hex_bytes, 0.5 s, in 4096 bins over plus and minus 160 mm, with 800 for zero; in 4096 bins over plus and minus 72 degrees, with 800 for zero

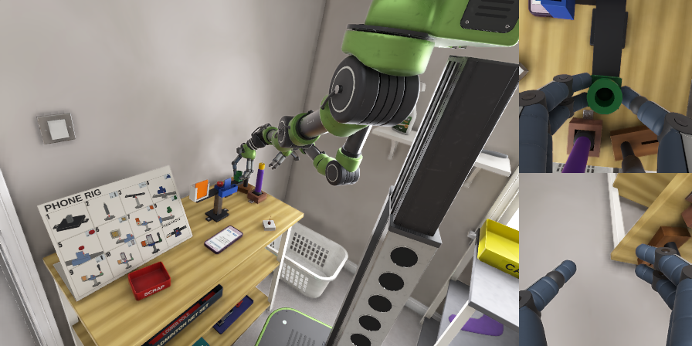R 165 647 1358, -52 84 12, -20 1 -98, 62, tips 0 -40 145, 12 39 147, -12 39 146. L -16 612 1107, -23 92 -33, -78 3 63, 25, tips 0 21 144, 12 -22 146, -12 -22 146. Base. Camera 776, 6 47 88, 99 -13 0

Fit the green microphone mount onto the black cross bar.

80080080080080080080A8008008008008008008008008007FC7F7831800800800EB1800800800800800800800800800800800800
